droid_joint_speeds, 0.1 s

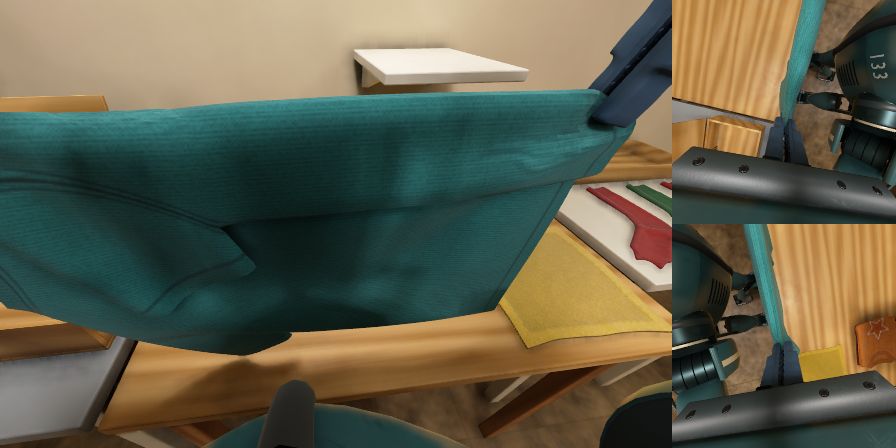R joints 156 57 -97 113 -35 104 -22, 253 -198 1146, 10 22 -97, 99 -2 10, 3. L joints 133 53 -70 112 -40 110 -11, 257 181 1143, 9 -22 -97, -100 1 -9, 4. Torso joints 249. Base. Head -8 40. Camera 113 -12 1187, 76 -11 -64, -14 -99 0

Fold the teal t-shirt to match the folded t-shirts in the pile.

[0.04, -0.01, -0.01, 0.03, -0.01, 0.00, 0.13, 1.00, 0.00, 0.01, 0.00, 0.00, 0.00, 0.00, 0.00, 1.00, 0.000, 0.000, 0.000, 0.00, 0.00, 0.00]
